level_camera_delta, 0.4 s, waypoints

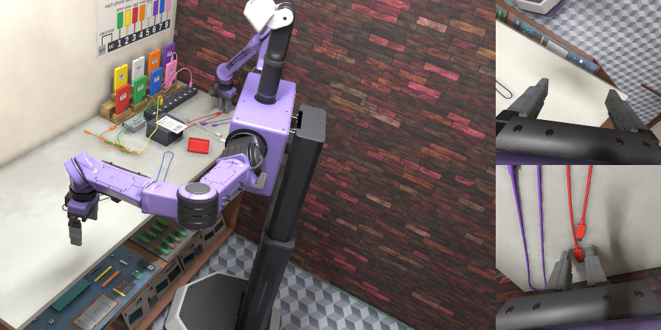R 108 1186 2026, 12 98 16, -83 1 56, 25. L -271 1016 965, 0 100 0, -16 0 -99, 94. Base. Camera 1215, 11 59 80, 98 -18 0

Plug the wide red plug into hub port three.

R500514500501499500475 L500500500 B500500500
